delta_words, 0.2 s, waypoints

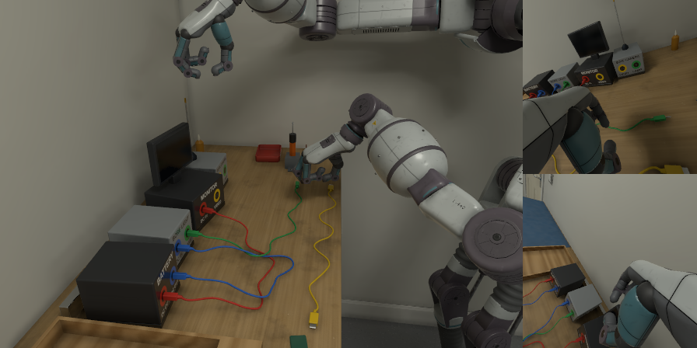R -127 184 887, 1 100 0, -93 2 -37, 11, tips 24 36 134, 26 80 135, 9 54 92. L 142 522 1022, -3 98 18, 98 0 18, 15, tips 24 -33 133, 26 -83 135, 9 -54 92. Base. Camera 594, -1 43 90, 100 3 0

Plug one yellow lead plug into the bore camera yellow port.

R right 0 tipaway 0t500500500i500501501m500500500 L right 39 down 22 away 39 tipnear 8 cw 15 tipleft 2 open 1t500500501i500500500m500500500 B500500499
